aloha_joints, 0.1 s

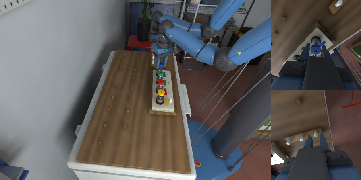R joints 21 14 85 0 -100 -15, 495 -375 80, 0 0 -100, -11 -99 0, 27. L joints -41 24 78 0 -102 -15, 456 -113 119, 0 1 -100, -83 -55 0, 41. Torso joints 815. Base. Camera 541 684 654, 5 -72 -69, -100 -10 2
[-0.721, 0.419, 1.363, -0.006, -1.784, -0.264, 0.43, 0.366, 0.250, 1.490, -0.002, -1.739, -0.253, 0.28, 0.815, 0.000, 0.000, 0.000]

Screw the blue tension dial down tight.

[-0.719, 0.421, 1.357, -0.003, -1.784, 0.183, 0.43, 0.366, 0.250, 1.489, -0.002, -1.739, -0.253, 0.28, 0.815, 0.000, 0.000, 0.000]
